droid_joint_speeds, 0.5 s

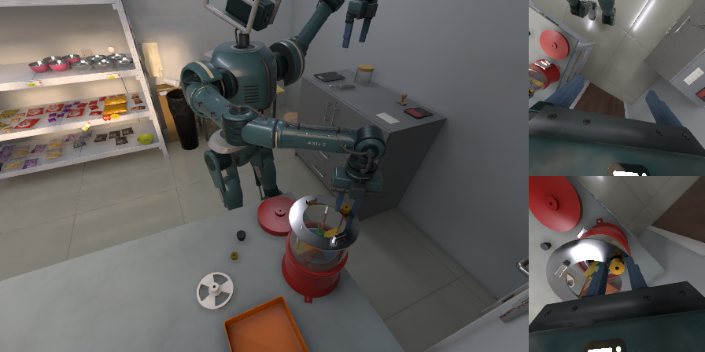R joints 94 18 -90 47 92 -93 86, 621 -178 277, 0 0 -100, 84 55 0, 33. L joints -8 134 47 99 -38 108 -140, 317 270 567, 0 0 -100, 0 100 0, 110. Torso joints 469. Base. Camera 763 -653 775, -52 54 -66, 72 70 1

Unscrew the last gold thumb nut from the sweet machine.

[0.01, 0.01, -0.03, 0.01, 0.03, 0.02, 1.97, 0.70, 0.00, 0.00, 0.00, 0.01, 0.00, 0.00, 0.00, 0.00, 0.002, 0.000, 0.000, 0.000]
